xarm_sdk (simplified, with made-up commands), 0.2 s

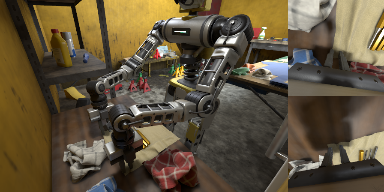R 529 1 835, 0 19 -98, -100 -3 -1, 22. L 526 218 833, 1 0 -100, -100 -3 -1, 17. Base. Camera 628 517 1269, -46 -76 -46, -85 52 -2
right.set_servo_cartesian([529.2, 0.9, 834.8, -179.7, 11.2, -88.3])
right.set_gripper_position(174)
left.set_servo_cartesian([526.2, 218.5, 833.2, -179.6, 0.2, -88.3])
left.set_gripper_position(132)
base.move(0.0, 0.0, 0.0)

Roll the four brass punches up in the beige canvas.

right.set_servo_cartesian([526.7, 1.0, 830.8, -180.2, 11.2, -88.4])
right.set_gripper_position(135)
left.set_servo_cartesian([524.4, 218.5, 829.2, -180.1, 0.2, -88.3])
left.set_gripper_position(97)
